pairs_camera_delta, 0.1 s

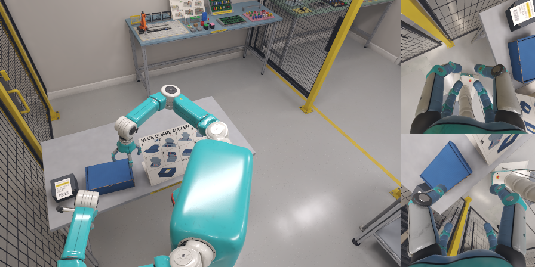R -351 109 1234, -19 64 74, 44 73 -51, 100, tips 0 -57 123, 57 0 123, 0 57 123, -57 0 123. L -472 355 1051, -37 58 73, -68 -70 21, 36, tips 0 24 123, 25 0 123, 0 -25 123, -24 0 123. Base. Camera 2185, 5 -68 -74

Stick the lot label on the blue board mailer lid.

R: position x=+1 y=+2 z=-3 rotation rx=+0.2 ry=+0.0 rz=+0.0 grip=+1 thumb thumb_x=+0 thumb_y=+0 thumb_z=+0 index index_x=+0 index_y=+0 index_z=+0 middle middle_x=+0 middle_y=+0 middle_z=+0 ring ring_x=+0 ring_y=+0 ring_z=+0 | L: position x=+1 y=+2 z=-2 rotation rx=+0.2 ry=-0.1 rz=+0.0 index index_x=+0 index_y=+0 index_z=+0 middle middle_x=+0 middle_y=+0 middle_z=+0 ring ring_x=+0 ring_y=+0 ring_z=+0 | base forward=+9 left=+1 turn_left=-1.5
